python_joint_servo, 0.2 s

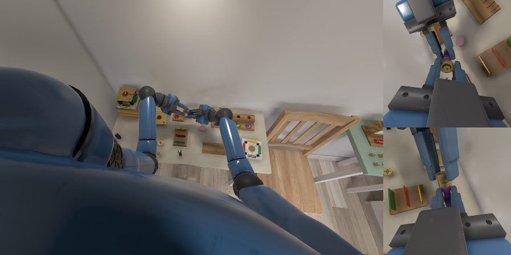R joints -32 23 66 48 -58 -90, 521 226 911, 10 81 -58, 93 13 35, 19. L joints 28 7 99 48 -100 -138, 506 261 939, 35 -64 -69, -73 28 -63, 29. Torso joints 737. Base. Camera 89 27 1644, 43 19 -88, 41 -91 0
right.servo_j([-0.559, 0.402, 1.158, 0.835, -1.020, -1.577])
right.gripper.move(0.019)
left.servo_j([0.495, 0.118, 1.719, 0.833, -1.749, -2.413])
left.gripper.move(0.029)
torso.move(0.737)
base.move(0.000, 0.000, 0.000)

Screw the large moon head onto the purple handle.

right.servo_j([-0.559, 0.401, 1.159, 0.834, -1.020, -1.575])
right.gripper.move(0.000)
left.servo_j([0.495, 0.117, 1.721, 0.833, -1.750, -2.413])
left.gripper.move(0.044)
